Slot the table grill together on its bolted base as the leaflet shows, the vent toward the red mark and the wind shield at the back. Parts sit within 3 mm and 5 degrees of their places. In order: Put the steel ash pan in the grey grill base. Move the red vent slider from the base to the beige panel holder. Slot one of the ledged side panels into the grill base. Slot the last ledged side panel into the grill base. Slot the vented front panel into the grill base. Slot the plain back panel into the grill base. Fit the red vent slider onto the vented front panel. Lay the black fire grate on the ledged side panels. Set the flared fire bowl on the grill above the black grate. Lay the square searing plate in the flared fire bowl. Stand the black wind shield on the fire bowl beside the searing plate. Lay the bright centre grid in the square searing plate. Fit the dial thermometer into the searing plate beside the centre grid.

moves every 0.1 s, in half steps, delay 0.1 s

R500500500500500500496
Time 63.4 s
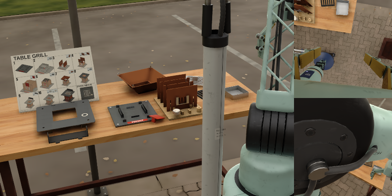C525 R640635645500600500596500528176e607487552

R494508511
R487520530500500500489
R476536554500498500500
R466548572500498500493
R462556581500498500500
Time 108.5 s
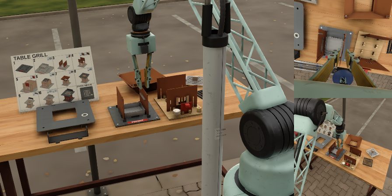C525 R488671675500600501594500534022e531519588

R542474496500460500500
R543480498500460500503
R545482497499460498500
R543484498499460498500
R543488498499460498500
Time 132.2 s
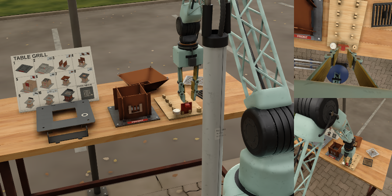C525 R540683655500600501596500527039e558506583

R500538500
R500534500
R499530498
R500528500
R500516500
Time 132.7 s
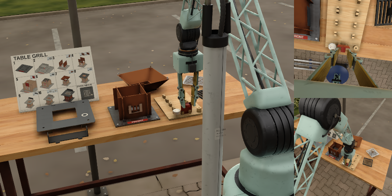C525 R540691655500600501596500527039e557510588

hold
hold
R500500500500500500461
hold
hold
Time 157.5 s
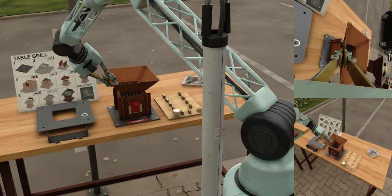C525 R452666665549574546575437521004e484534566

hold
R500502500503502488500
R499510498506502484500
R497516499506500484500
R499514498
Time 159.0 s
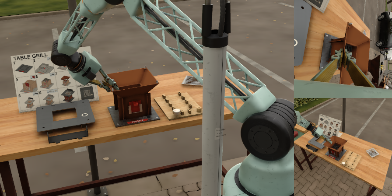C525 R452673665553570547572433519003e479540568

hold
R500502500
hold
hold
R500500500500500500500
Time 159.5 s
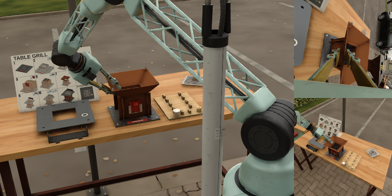C525 R452673665553570547572433519026e479540568

hold
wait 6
R483484497
R468466492
R458450488
R455448487500500500505
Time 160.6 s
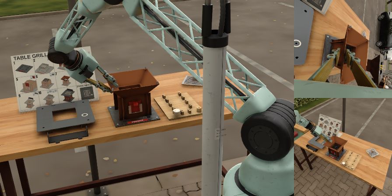C525 R449670665553570547572433519026e478540567

R454448490498498501500
R452452495494496501525
R443474515485490505500
R433504536475484509530
R434528549470480511500
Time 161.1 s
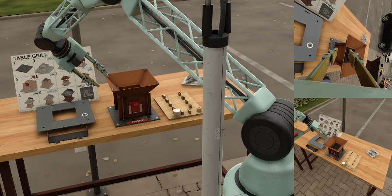C525 R434658664549575544572436528054e476539564

R441538550469478514527
R449542547472476515500
R452544545472474517525
R455548542473474519500
R457548541474474520525
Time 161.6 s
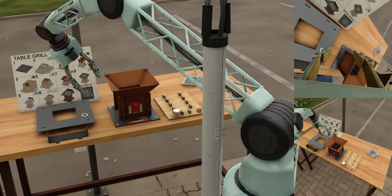C525 R420668676535589529569455557103e475554577

R457550541475474522500
R456554544475474522521
R458558543477474521500
R460562542477474523500
R464568538480474524500
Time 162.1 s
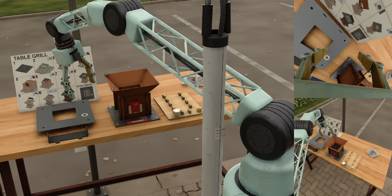C525 R410679685518597514560478577134e477572591

R471570533484478523500
R481560522489486516500
R491544510496492511500
R498526505
R501516502
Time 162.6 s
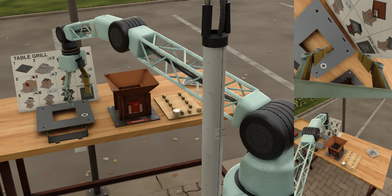C525 R404695691503600503548496587134e479591602

R501510502
R500506500
hold
hold
hold
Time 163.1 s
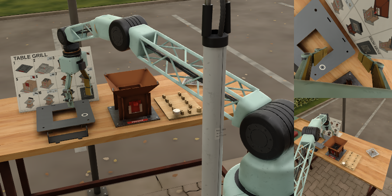C525 R404696691502600503549496587134e479590602

R498514501
R499528503
R499538503
R501534502
R498528501
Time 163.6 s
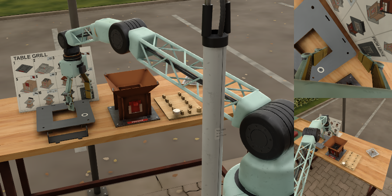C525 R404701691502600503549496587134e479593602

R500526500
R500516500
hold
hold
R500500500500502500460
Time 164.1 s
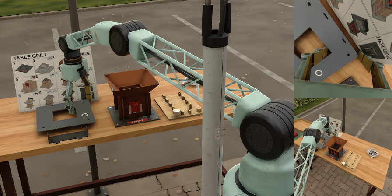C525 R404706692502600503549496587134e478595603

R500502500500502500460
R500502500500500500460
R500500500500498500460
R500500500500500500460
R500500500500500500490
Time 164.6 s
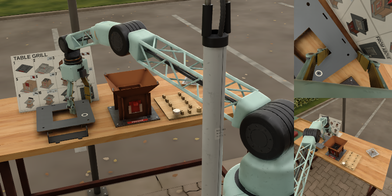C525 R404706692502600503549496587119e478595603

R500500500500498500490
R500500500500498500490
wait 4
R499486498504500498500
R499468498511500495500
R497440497521498488500
R495414494530498484500
R492402486533500481500
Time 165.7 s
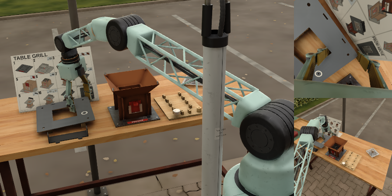C525 R404700692507599513549485586119e477589599

R489402481533500481500
R485408476531498482500
R484410474529498482500
R483408472529498482500
R483408472527500481500
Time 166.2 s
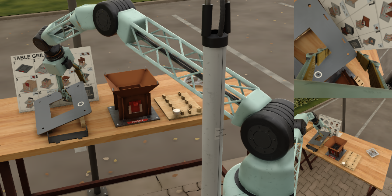C525 R401682687521590539545456578119e469570582

R482410471525500482500
R482414469524500485500
R481414462525500487500
R479412457524500485500
R474418450521500484500
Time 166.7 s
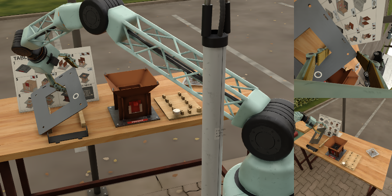C525 R396660679535569564535427559119e461563566

R470426448519500485500
R471432445521500488500
R471434445519500489500
R472432447517500490500
R473430449513502490500
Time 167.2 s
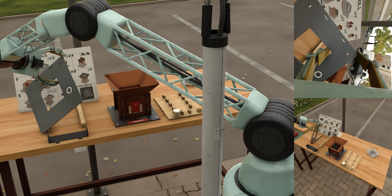C525 R389644666543545578522411539119e452564551

R477424453512502492500
R485428461511500495500
R512412473
R543408483
R579408486
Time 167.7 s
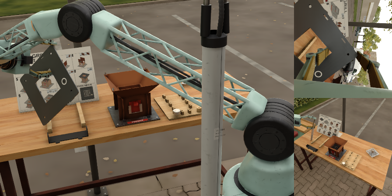C525 R386626656546529584515404525119e449562542

R597426487
R608438487
R607442485
R611444488
R611446490
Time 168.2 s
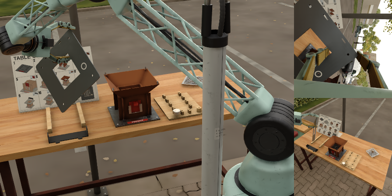C525 R412610653544531584514405528119e468532538

R611450490
R611454490
R613456493
R615460497
R616466499
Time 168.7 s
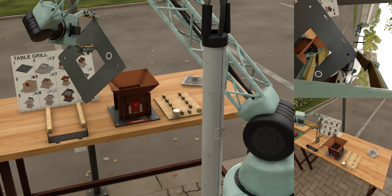C525 R440600652544531584515405527119e488510534

R609474504
R589486513
R561498519
R533504520
R514504518
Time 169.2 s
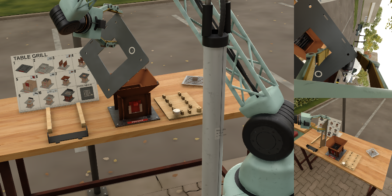C525 R463597655545532583516405528119e505499533

R506500513
R502498505
R503496501
R503494501
R500494500493500503500
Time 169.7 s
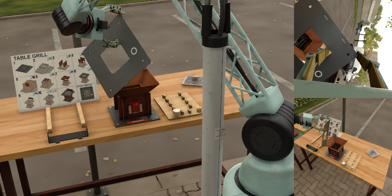C525 R464599657546532583516405528119e504500536

hold
R499494498494500505500
R501494497
hold
R500492496494500501500
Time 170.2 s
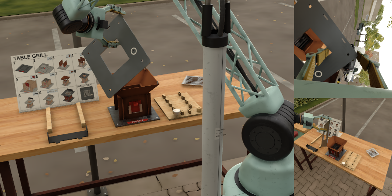C525 R464599658546534582517406529119e505500536

R501492497
R505496506494500507500
R513502520491494510500
R524510533486492513500
R532516543480494513500
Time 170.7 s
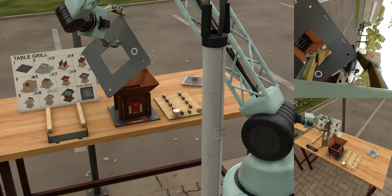C525 R466600661543536583519407531119e507499536

R531522550474498516500
R532528556471498518500
R532536556471498519500
R533540553471498519500
R532544552471500519500
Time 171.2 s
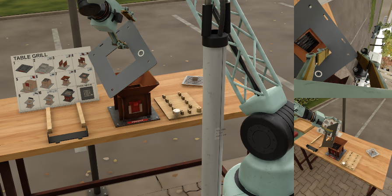C525 R474610674535560572529420552119e517497544

R529548551471500519500
R526550548472500521500
R524554544474500520500
R522556540474500520500
R521560537473500519500
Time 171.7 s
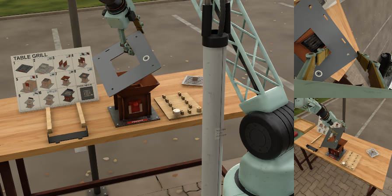C525 R481624686524582553540442571119e524500558

R519560533475502518500
R516558526477502517500
R512552521481502515500
R510548517482502513500
R508540514485502511500
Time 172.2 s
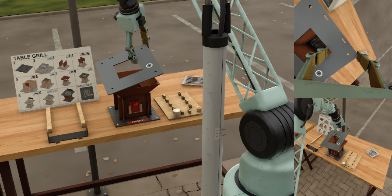C525 R485640694512594531546467582119e529509574

R508538512487502510500
R508532512489502509500
R508526512490502507500
R507522510492502506500
R505520506492500506500
